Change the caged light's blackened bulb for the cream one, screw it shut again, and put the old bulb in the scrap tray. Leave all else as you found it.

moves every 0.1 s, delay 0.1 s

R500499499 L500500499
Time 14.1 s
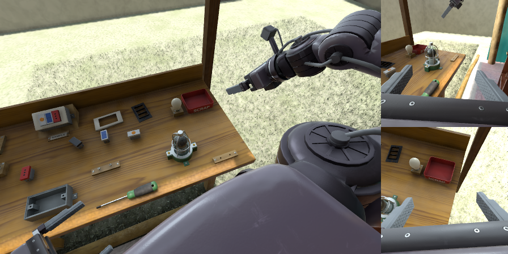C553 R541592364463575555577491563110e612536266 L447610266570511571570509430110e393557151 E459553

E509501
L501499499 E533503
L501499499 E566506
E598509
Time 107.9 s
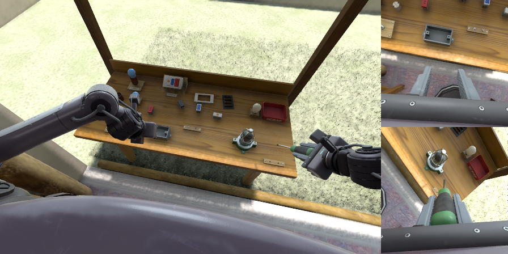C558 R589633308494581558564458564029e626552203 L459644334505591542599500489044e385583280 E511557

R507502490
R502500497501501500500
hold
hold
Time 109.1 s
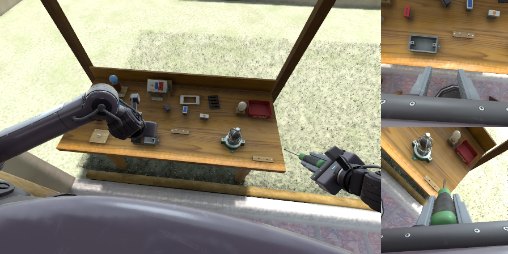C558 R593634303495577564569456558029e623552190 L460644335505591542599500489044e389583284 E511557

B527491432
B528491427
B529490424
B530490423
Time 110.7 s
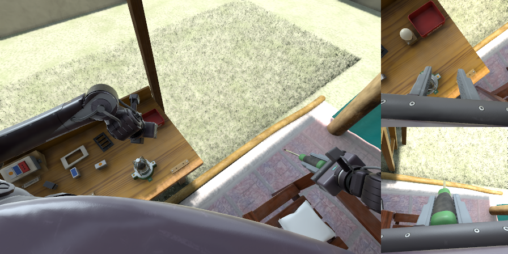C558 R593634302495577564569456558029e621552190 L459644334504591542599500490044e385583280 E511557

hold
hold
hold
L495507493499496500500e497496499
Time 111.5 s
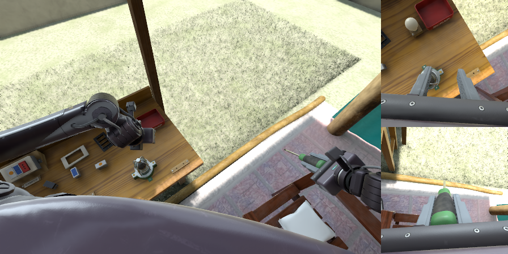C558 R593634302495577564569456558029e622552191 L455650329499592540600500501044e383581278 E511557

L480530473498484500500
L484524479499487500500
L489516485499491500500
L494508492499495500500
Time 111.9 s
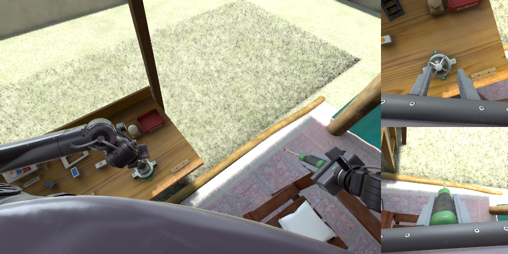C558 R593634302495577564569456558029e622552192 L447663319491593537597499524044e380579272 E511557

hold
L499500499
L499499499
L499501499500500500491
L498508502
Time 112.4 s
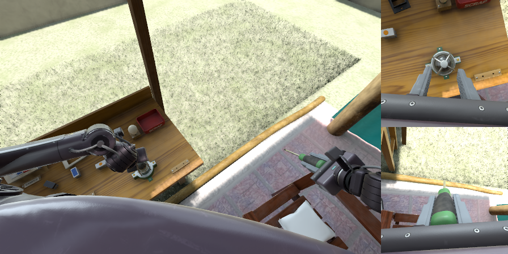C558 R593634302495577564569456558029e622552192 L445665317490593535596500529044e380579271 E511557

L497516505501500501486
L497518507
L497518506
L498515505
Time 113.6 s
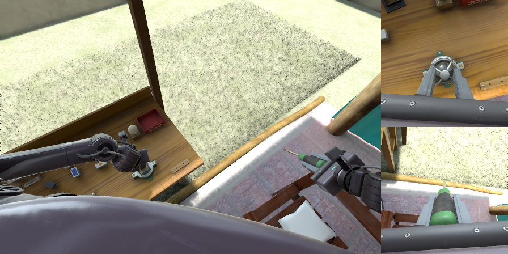C558 R593634302495577564569456558029e622552192 L444677321489593536596501528030e381582271 E511557

hold
hold
hold
L499498499
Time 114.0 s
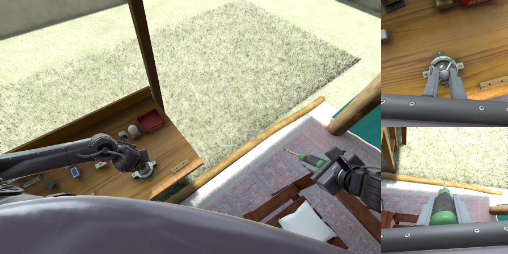C558 R593634302495577564569456558029e622552192 L444677321489593536596501528016e381582271 E511557

hold
L500497499
L500496499
L500496499
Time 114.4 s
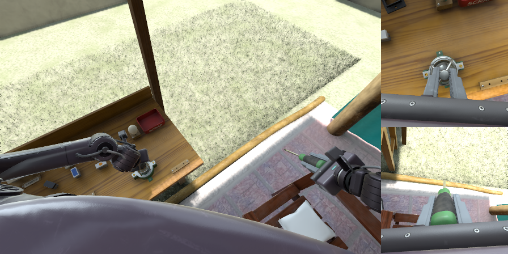C558 R593634302495577564569456558029e622552191 L444676321489593536596501528016e381582271 E511557

L500496499
hold
hold
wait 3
L499499500
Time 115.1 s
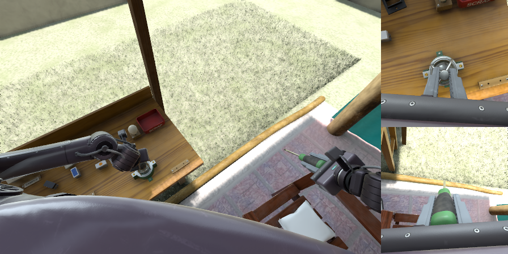C558 R593634302495577564569456558029e622552191 L444675321489593536596501528016e381581271 E511557

hold
hold
L499500499
hold
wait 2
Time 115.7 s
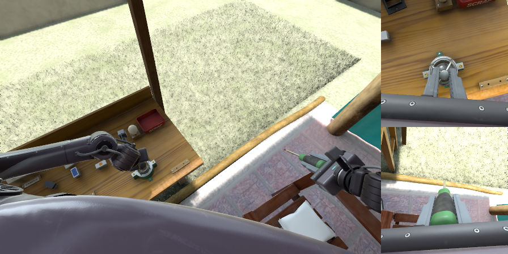C558 R593634302495577564569456558029e622552191 L444675321489593536596501528016e381581271 E511557

L499488499
L499476499500501500500
L500464499500503500500
L501456499500505500500
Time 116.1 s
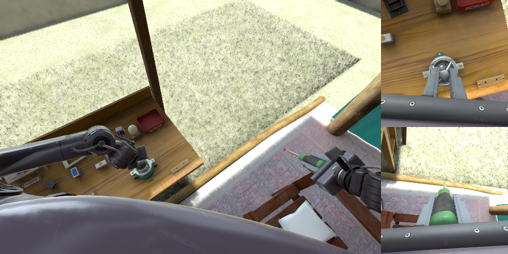C558 R593634302495577564569456558029e622552191 L444668321490593536596500527016e380579271 E511557

L503451500500506500500
L507452500500507500500e502492514
L521468502500511500500e511501523
L537487504499515501500e521512534
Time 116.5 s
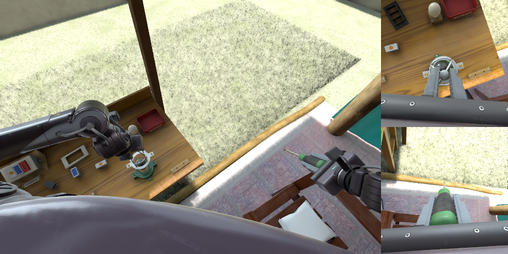C558 R593634302495577564569456558029e622552192 L447648321494593537599500516016e379574275 E511557

L548498505500517501500e530515539
L553503506500517500500e533513538
L553505505500516499500e534508535
L551506504500515499500e534502534
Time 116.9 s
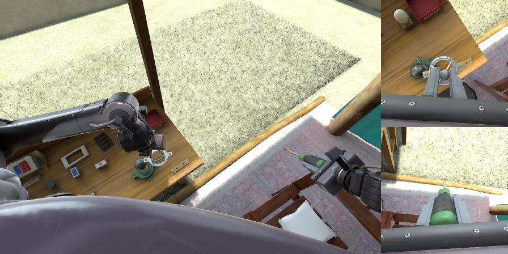C558 R593634302495577564569456558029e622552191 L471648324504593537599500488016e395580294 E511557

L544512503500514500500e529499528
L534520502500512500500e521502516
L519529500500508499500e508508501
L506537499500505499500e498511492
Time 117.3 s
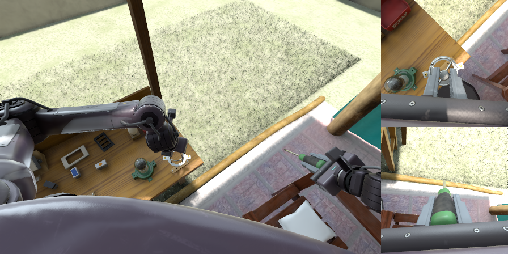C558 R593634302495577564569456558029e621552191 L486655325510593536596501471016e404581302 E511557

L499540499500503499500e495510490
L497539499500502499500e496507492
L497533499501502499500
L498524499
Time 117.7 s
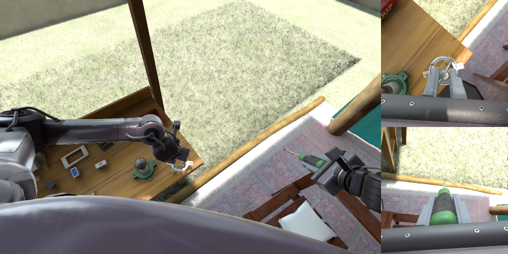C558 R593634302495577564569456558029e622552191 L487672325512593535594501467016e404585299 E511557

L498513499500501500500
hold
L498499499
hold
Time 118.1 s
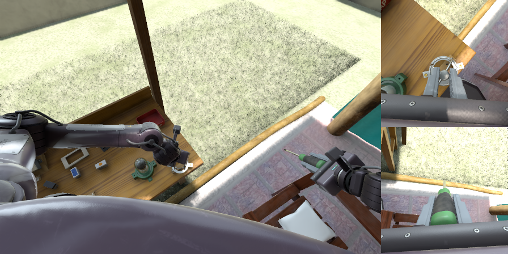C558 R593634302495577564569456558029e622552191 L487677325512593535594501465016e404586298 E511557

hold
hold
L500503499
L501507499
L500509499
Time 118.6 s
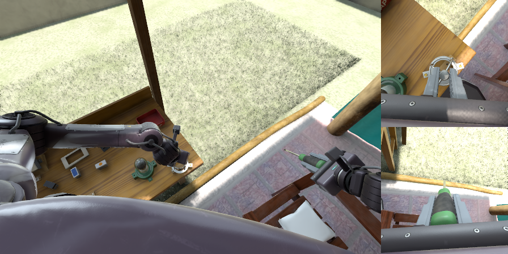C558 R593634302495577564569456558029e622552191 L487678325512593535594501466016e404586298 E511557

L499508499
L499504499
hold
hold
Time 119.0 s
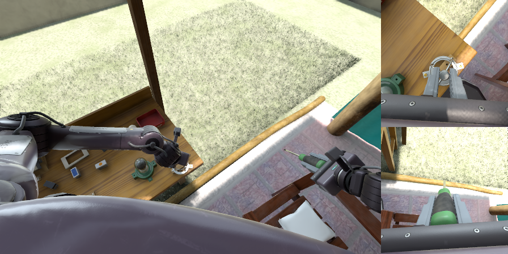C558 R593634302495577564569456558029e622552191 L487681325512593535594501466016e405587298 E511557

hold
L499500499500500500518
hold
hold
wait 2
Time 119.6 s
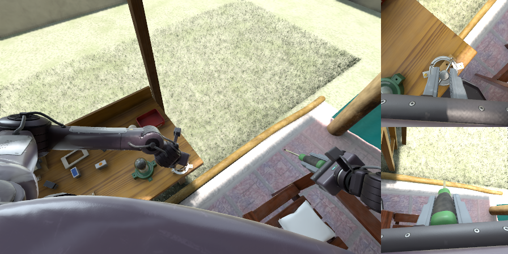C558 R593634302495577564569456558029e622552191 L487681325512593535594501466023e404587298 E511557

L499500500
hold
hold
L499499499
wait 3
L498489495500500500540
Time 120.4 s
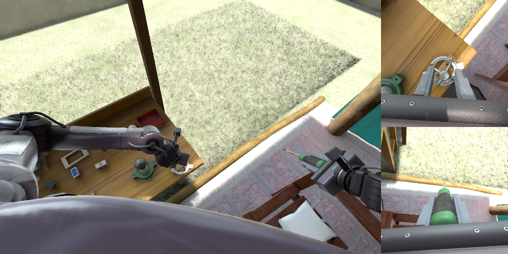C558 R593634302495577564569456558029e622552191 L487681325512593535594501466034e404587298 E511557

L495479491500500500540
L487474488500498500540
L476476486500496500540
L464486486500495500540
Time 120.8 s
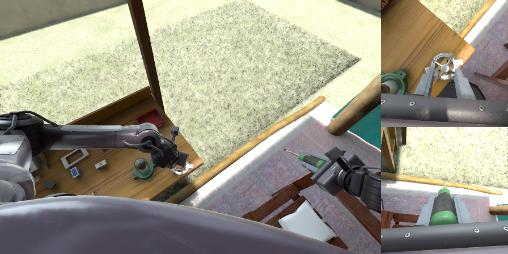C558 R593634302495577564569456558029e621552191 L483672322512593536595501467046e398583295 E511557

L454498489500493500539
L450503489499491499500
L450504489499491499500
L450504490500492500500
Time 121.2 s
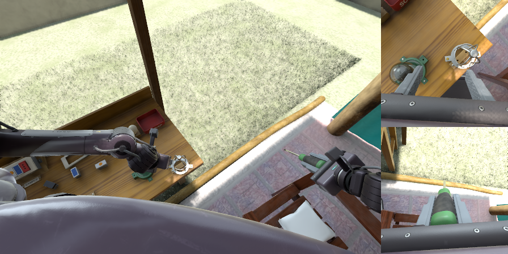C558 R593634302495577564569456558029e622552191 L466671317508593536597500477078e387576287 E511557

L452505490500492500494
L463513496501493500500
L475524503501495500500
L488531509
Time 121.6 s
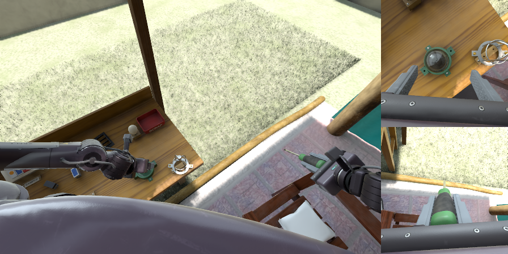C558 R593634302495577564569456558029e622552192 L446676315504593537599500490092e378567277 E511557

L498533512
L501528510500500500495
L501521508
L500516505500500500495
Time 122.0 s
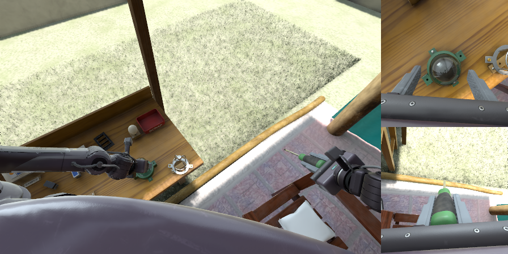C558 R593634302495577564569456558029e622552191 L444689320504593537600500491081e382575280 E511557

L500513503
L500507502500500500496e505504506
L500502501
hold
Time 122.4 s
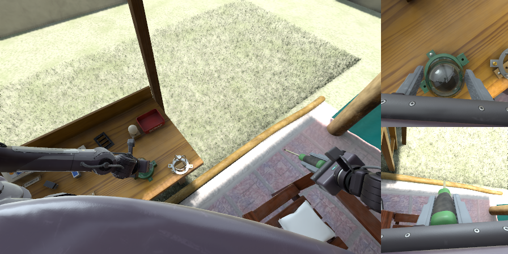C558 R593634302495577564569456558029e622552192 L444694321503593537600500491072e384577282 E511557

L500500499500500500495
hold
L499499499500500500495
L499499499
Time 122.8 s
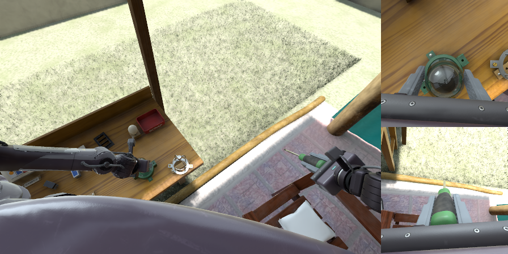C558 R593634302495577564569456558029e622552191 L444694322503593537600500491067e384577282 E511557

L500499499500500500495
hold
L500500499501500500495
hold
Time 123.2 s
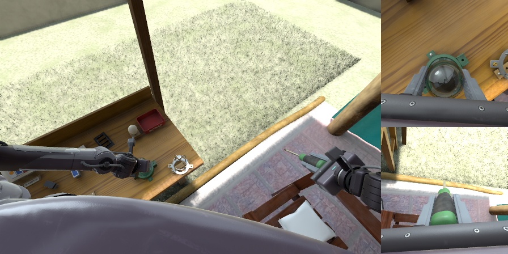C558 R593634302495577564569456558029e622552191 L444694322503593537600500491057e384577282 E511557

L499500499
hold
hold
L499489499
L499477499500500500500
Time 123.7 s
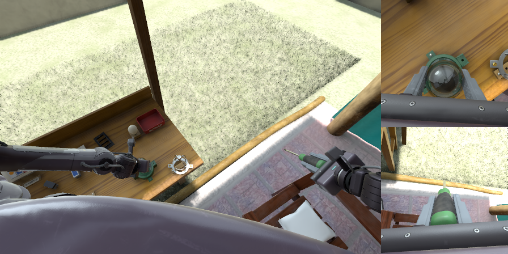C558 R593634302495577564569456558029e622552191 L444693321503593537600500491057e383576281 E511557

L500466500
L500460501
L503457507
L507461516
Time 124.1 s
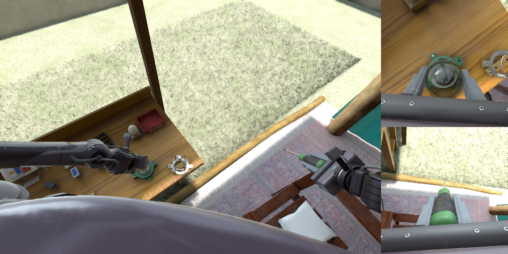C558 R593634302495577564569456558029e622552191 L444680322503593537600500491057e379569279 E511557

L512479530
L518499542
L520509548e524518531
L519511546
